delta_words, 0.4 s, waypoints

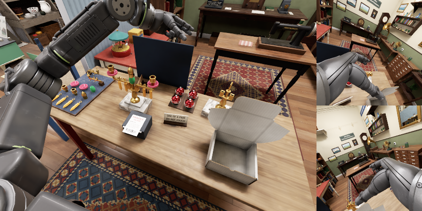R 415 148 211, -23 42 88, 94 -14 32, 81, tips 13 -10 103, 18 89 104, 3 90 105, -11 90 102, -24 88 86. L 86 158 452, 82 44 -36, -34 -12 -93, 81, tips 13 11 103, 20 -89 104, 5 -89 105, -9 -33 56, -18 -33 50. Base. Head 18 46. Camera 650, 0 72 69, 100 0 0

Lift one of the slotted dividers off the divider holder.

R right 0 tipaway 0 L right 0 tipaway 0t500500500i500500500m500500500r500500499l500500500 B522593426
